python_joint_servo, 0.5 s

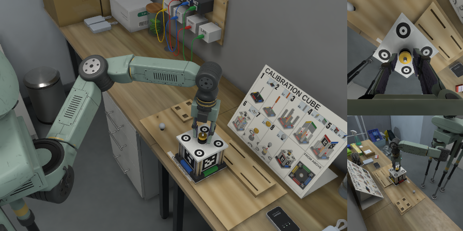R joints -47 113 82 93 66 96 -91, 736 -28 170, 0 0 -100, 68 -74 0, 38. Torso joints 550. Base. Camera 250 -649 985, 37 63 -68, 86 -50 1
arm.servo_j([-0.820, 1.977, 1.437, 1.617, 1.157, 1.680, -1.591])
arm.gripper.move(0.038)
torso.move(0.550)
base.move(0.000, 0.000, 0.000)

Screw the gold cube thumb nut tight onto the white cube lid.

arm.servo_j([-0.825, 2.004, 1.463, 1.620, 1.132, 1.651, -2.593])
torso.move(0.551)
